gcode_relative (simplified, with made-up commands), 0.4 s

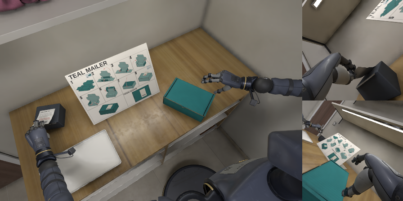R 485 -149 162, 43 48 -77, 51 57 64, 88, tips 15 -5 124, 24 98 125, 6 98 125, -9 40 66, -21 39 59. L 635 674 116, 87 19 -46, -48 11 -87, 0, tips 15 -42 124, 23 -54 125, 6 -54 124, -10 -41 57, -21 -41 52. Base. Camera 145 311 870, 47 -19 -86, -39 -92 -1

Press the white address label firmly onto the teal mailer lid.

T2 G91 G1 X-25.5 Y-18.8 Z47.5
T2 M100 (thumb) -0.1 4.3 1.0
T2 M100 (index) 0.1 -1.3 0.2
T2 M100 (ring) 0.4 -1.7 -0.6
